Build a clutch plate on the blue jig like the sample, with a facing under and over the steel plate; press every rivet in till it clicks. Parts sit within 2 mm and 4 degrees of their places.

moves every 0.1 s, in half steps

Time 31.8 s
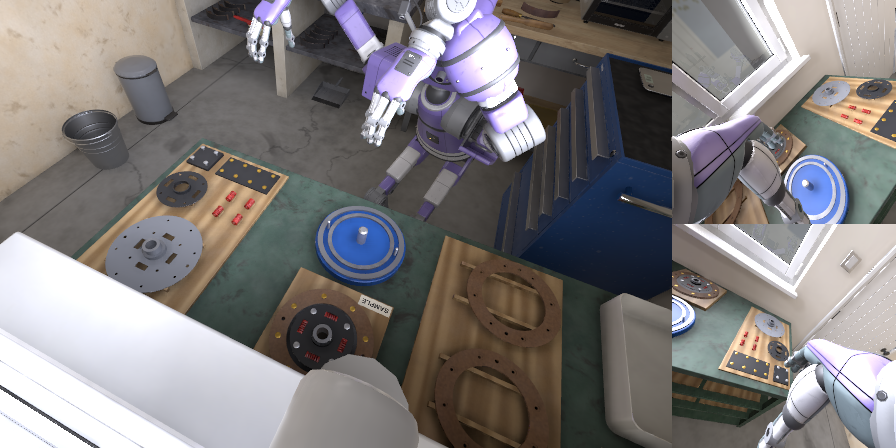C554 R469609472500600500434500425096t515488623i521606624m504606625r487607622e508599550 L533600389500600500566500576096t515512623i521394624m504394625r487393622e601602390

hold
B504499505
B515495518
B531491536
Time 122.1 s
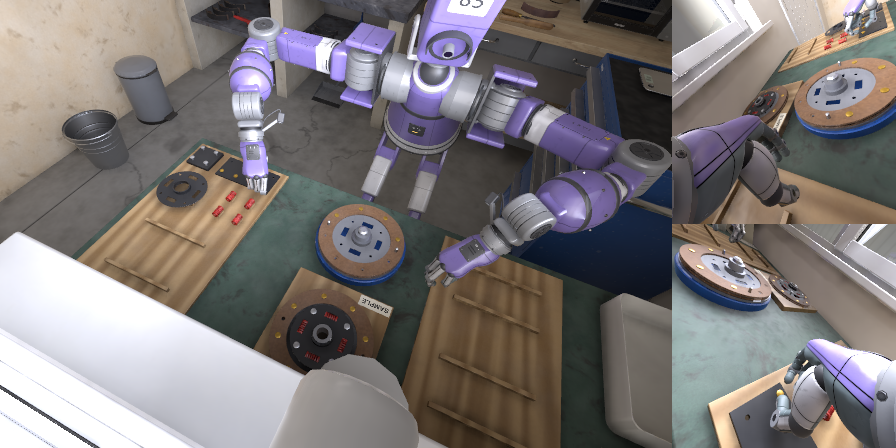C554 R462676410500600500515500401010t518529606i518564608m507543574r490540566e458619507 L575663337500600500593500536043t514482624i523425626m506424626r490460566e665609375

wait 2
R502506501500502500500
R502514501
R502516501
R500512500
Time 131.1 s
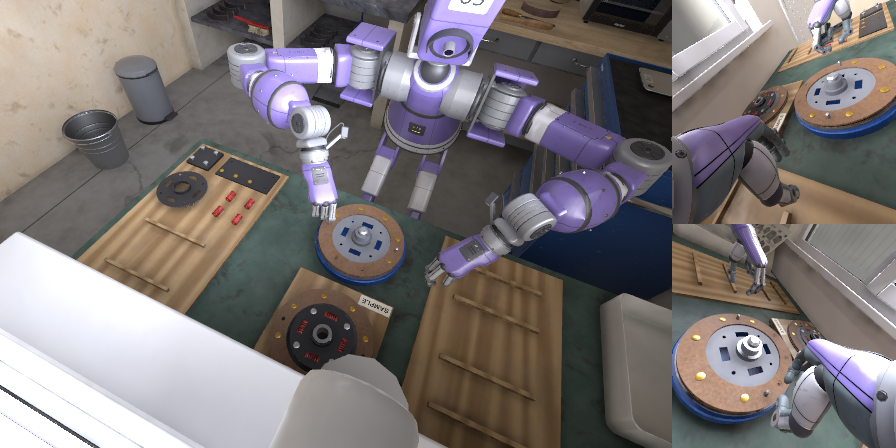C554 R503660379500600501526501403010t517529606i518565608m506543574r490540566e452615462 L575664337500600500593500536043t514482624i523425626m506424626r490460566e665609375

R406500564502506501500
R405500566500506500500
R406500564
R406502564501504498500
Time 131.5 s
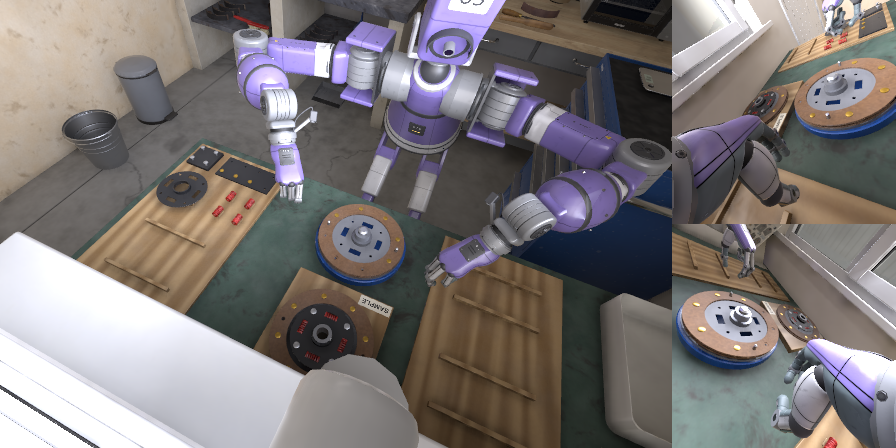C554 R484661392500600500522500403010t517529606i518565608m506543574r490540566e451617485 L575663337500600500593500536043t514482624i523425626m506424626r490460566e665609375

R404500564500506500500
R406500564500506500500e522506581
R404502567500506500500e525508572
R409514561e521508561
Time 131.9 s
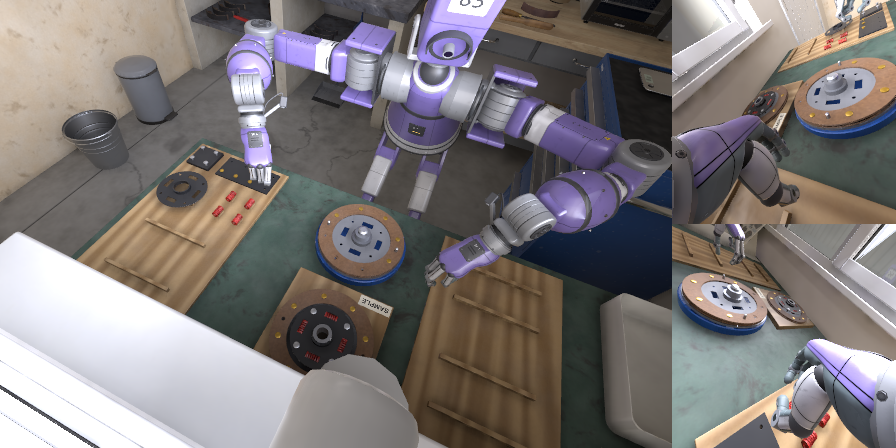C554 R464661406500600500518500402010t517529606i518565608m506543574r490540566e456618503 L575664337500600500593500536043t514482624i523425626m506424626r490460566e665609375

R420536552500504500500e519506548
R442556539502506501500e513504533
R469562523502506501500e507504519
R491552508e502502507
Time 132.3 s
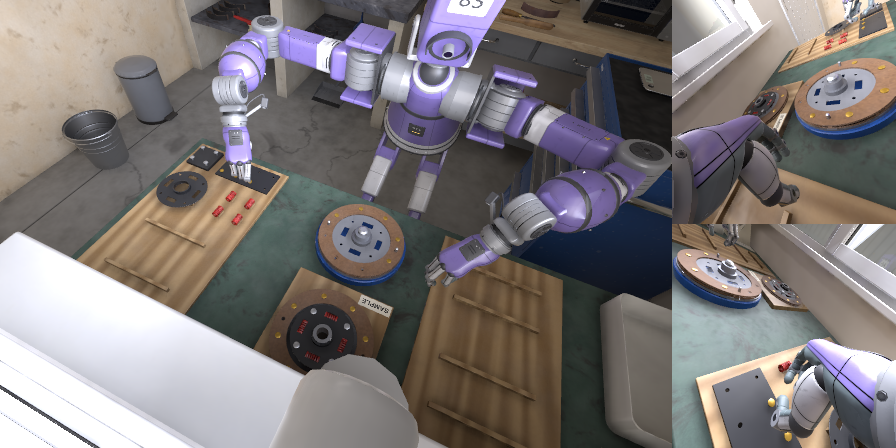C554 R451670414500600500515500401010t517529606i518565608m506543574r490540566e459619510 L575663337500600500593500536043t514482624i523425626m506424626r490460566e665609375

R499540502500502500500e499502502
R500524500e498502499
R500512500
hold
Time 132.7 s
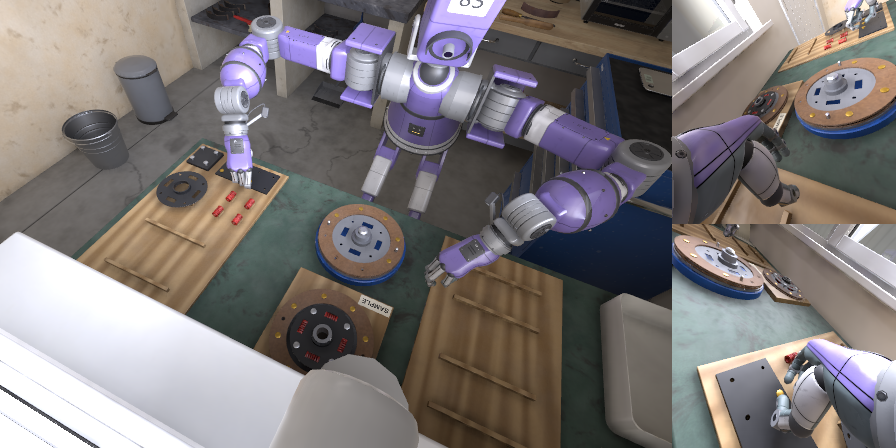C554 R451676415500600500514500401010t517529606i518565608m506543574r490540566e459619510 L575664337500600500593500536043t514482624i523425626m506424626r490460566e665609375

hold
hold
R502506501
R502512501
R502514501
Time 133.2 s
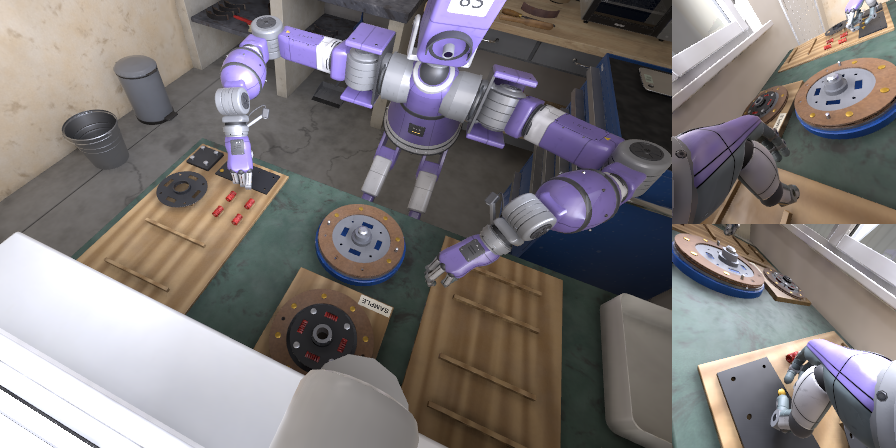C554 R451677415500600500514500401010t517529606i518565608m506543574r490540566e459619510 L575663337500600500593500536043t514482624i523425626m506424626r490460566e665609375

R500512500
hold
hold
hold
Rt500505500i500495500
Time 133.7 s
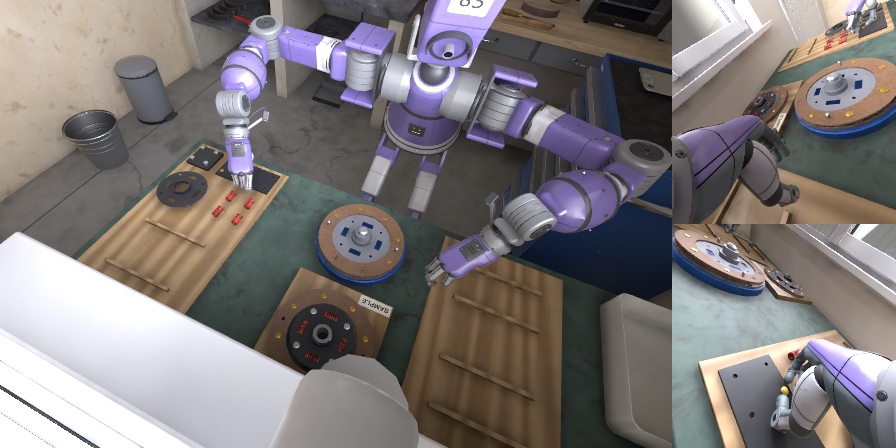C554 R451679415500600500514500401010t517529606i518565608m506543574r490540566e459619510 L575663337500600500593500536043t514482624i523425626m506424626r490460566e665609375

hold
Ri500495500
Ri501495500
Rt500501500i501495500
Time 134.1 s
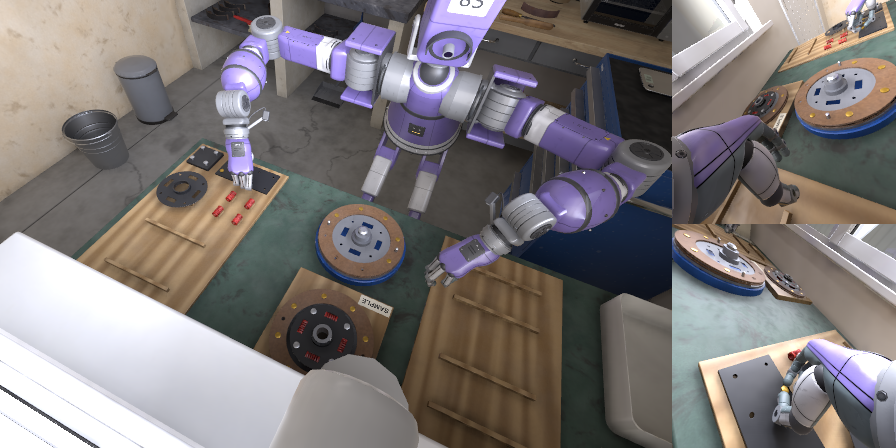C554 R451679415500600500514500401002t517534606i518559608m506543574r490540566e459619510 L575663337500600500593500536043t514482624i523425626m506424626r490460566e665609375

Rt500502500i500497500
Rt500499499i500498498
Rt501502498i501496497m500500498r500501498
Rt501503497i501495497m500500497r500500497
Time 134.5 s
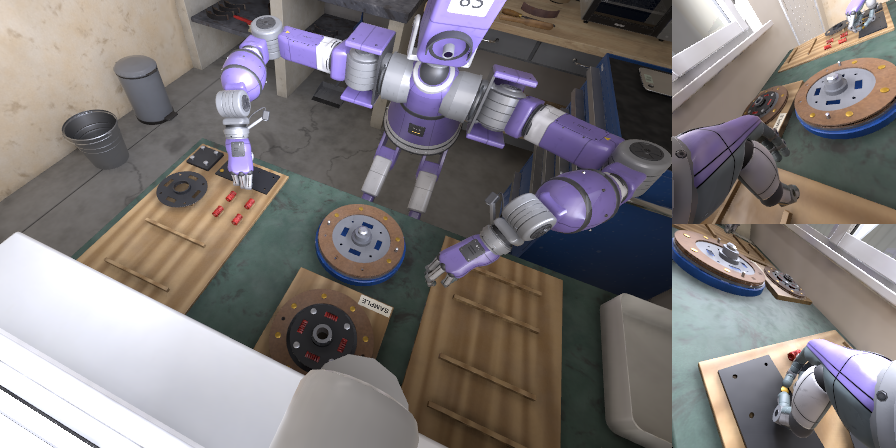C554 R451679415500600500514500401002t518534606i519557607m506543574r490540565e459619510 L575664337500600500593500536043t514482624i523425626m506424626r490460566e665609375

Rm500500497r500500497
R502496501t500504499i500496499m500500497r500500497
R502488501t500502500i500497499m500500497r500500497
R500478500m500500497
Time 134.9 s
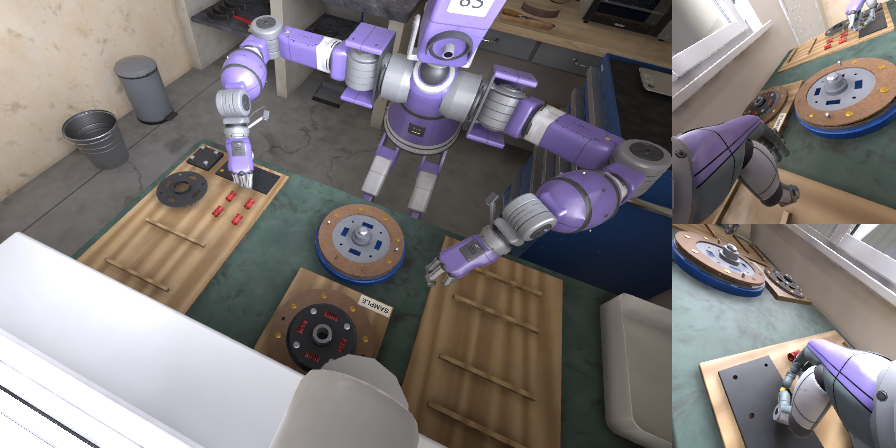C554 R451678415500600500514500401000t518535606i519556608m506543570r490540561e459619510 L575664337500600500593500536043t514482624i523425626m506424626r490460566e665609375

R500466500t500502499m500500497r500501498
R500452500m500501498
R501434498
R515428486
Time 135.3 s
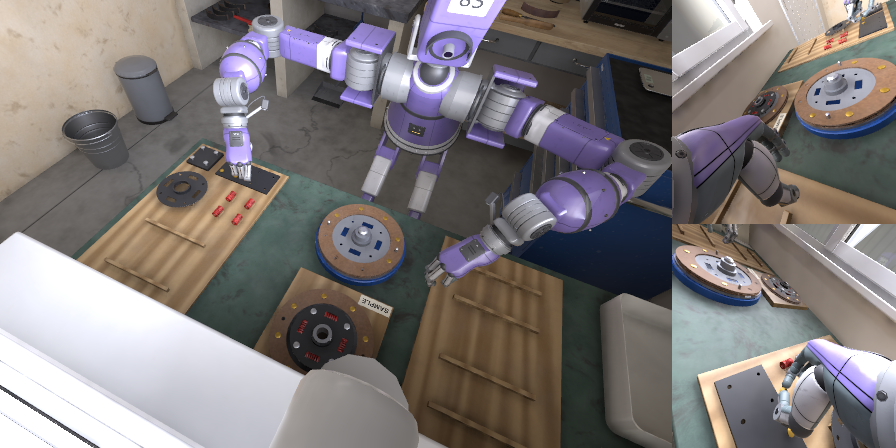C554 R451668415500600500514500401000t518535606i519556608m506544567r490541559e460619511 L575663337500600500593500536043t514482624i523425626m506424626r490460566e665609375

R537434464502496501500
R559454445502494501500
R573478431500494500500
R579494425500494500500
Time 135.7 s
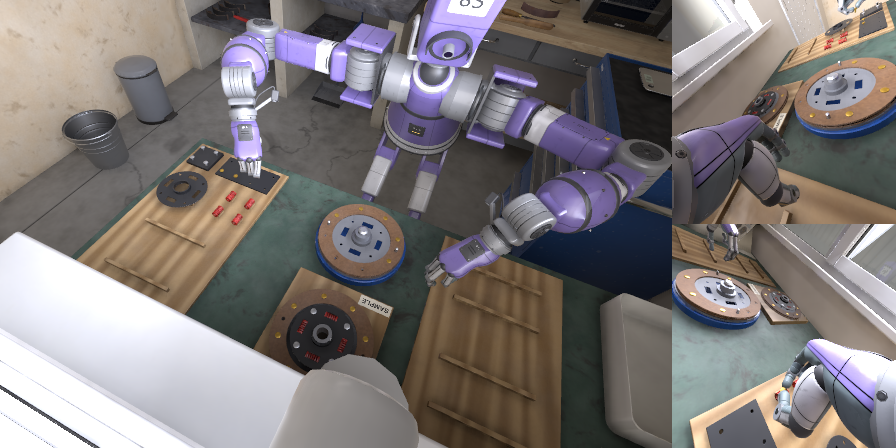C554 R462658405499600501517501401000t518535606i519556608m506544567r490541559e456618502 L575664337500600500593500536043t514482624i523425626m506424626r490460566e665609375

R580500424500492500500
R580502427500494500500e479492412
R580502427500494500500e484488406
R582500425500494500500
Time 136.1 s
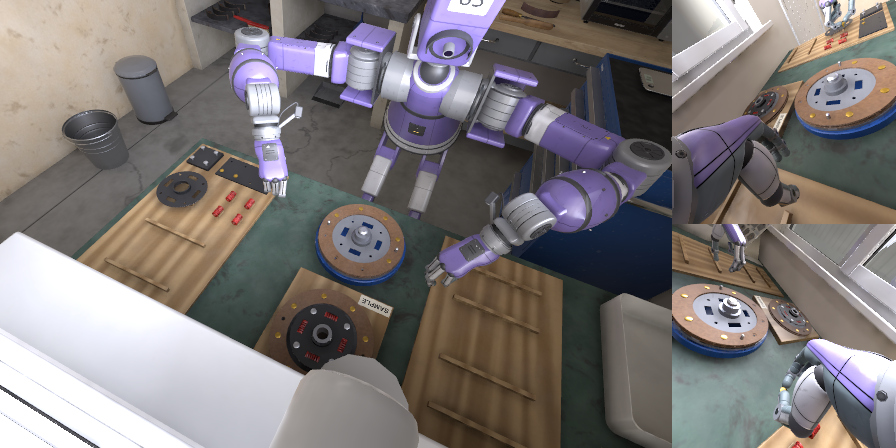C554 R479658389499600501522501402000t518535606i519556608m506544567r490541559e451616483 L575663337500600500593500536043t514482624i523425626m506424626r490460566e665609375

R582500425500494500500
R582498425500494500500
R582500425500494500500e510488397
R579500425500494500500
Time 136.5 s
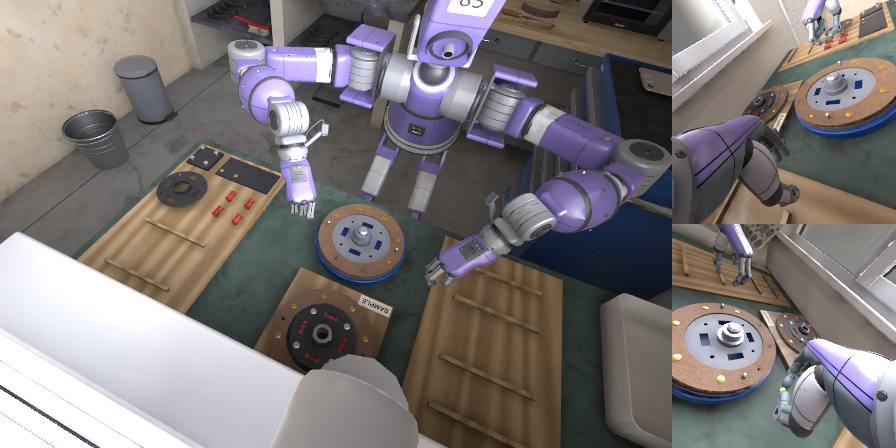C554 R496658374499600502526502403000t518535606i519556608m506544567r490541559e452615461 L575663337500600500593500536043t514482624i523425626m506424626r490460566e665609375

R579500425498494499500
R580500427498494499500
R579500428500494500500
R582500425500492500500e549488405
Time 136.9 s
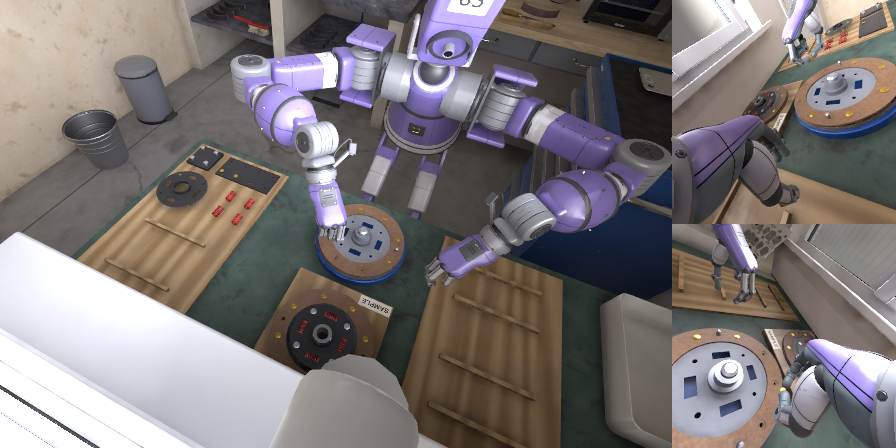C554 R512658359499600502530502405000t518535606i519556608m506544567r490541559e459614440 L575663337500600500593500536043t514482624i523425626m506424626r490460566e665609375

R579502425500494500500
R572510433499494502500
R555530450500494500500
R533540468
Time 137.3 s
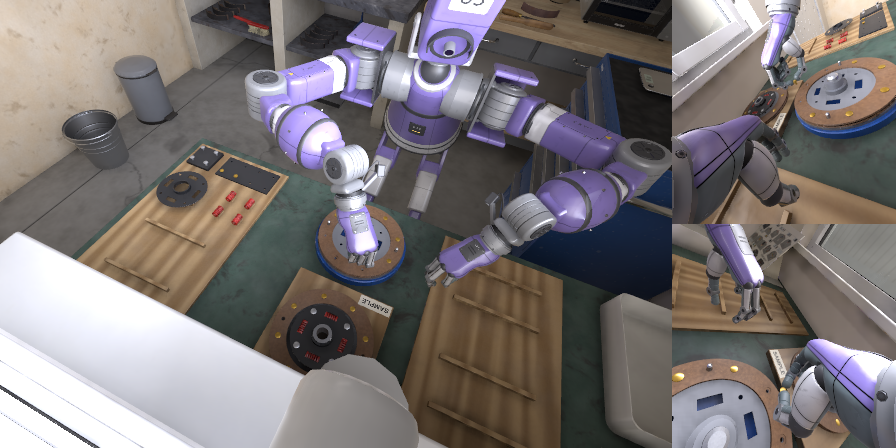C554 R527661345499600503535503406000t518535606i519556608m506544567r490541559e470614423 L575664337500600500593500536043t514482624i523425626m506424626r490460566e665609375

R515540486498498499500
R505534497
R500526500
R500518500
